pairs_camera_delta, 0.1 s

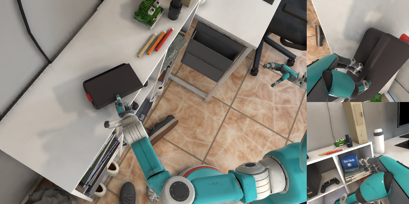R 418 -96 1013, -94 30 16, -25 -94 24, 63, tips 10 -8 81, 14 69 82, 3 70 83, -8 70 80, -19 69 68. L -116 -13 912, -31 -92 25, 14 -31 -94, 10, tips 10 -19 82, 16 -38 83, 4 -38 82, -7 -26 38, -14 -26 34. Camera 917, 13 -36 -92

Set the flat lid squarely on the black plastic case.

R: position x=+0 y=+0 z=+0 rotation rx=+0.0 ry=-0.1 rz=+0.0 | L: position x=-1 y=+3 z=+6 rotation rx=+0.8 ry=-0.3 rz=+0.2 grip=-10 thumb thumb_x=+2 thumb_y=-14 thumb_z=-5 index index_x=-2 index_y=+7 index_z=-3 middle middle_x=+0 middle_y=+7 middle_z=-3 ring ring_x=+0 ring_y=+0 ring_z=+0 little little_x=+0 little_y=+0 little_z=+0
